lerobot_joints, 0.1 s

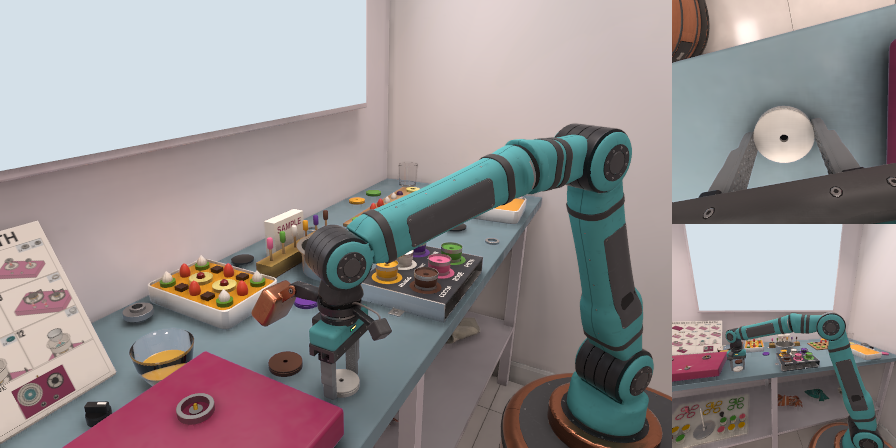R joints -73 17 87 0 76 58, 281 732 14, 0 0 -100, -26 97 0, 60. Base. Camera -202 1181 524, 69 -64 -33, -68 -73 -2
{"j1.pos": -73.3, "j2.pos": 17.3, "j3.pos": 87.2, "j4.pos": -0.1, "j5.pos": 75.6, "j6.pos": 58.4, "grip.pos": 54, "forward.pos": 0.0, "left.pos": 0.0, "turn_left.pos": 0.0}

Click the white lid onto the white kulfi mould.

{"j1.pos": -73.3, "j2.pos": 17.2, "j3.pos": 86.8, "j4.pos": -0.1, "j5.pos": 76.1, "j6.pos": 58.4, "grip.pos": 45, "forward.pos": 0.0, "left.pos": -0.2, "turn_left.pos": 0.0}
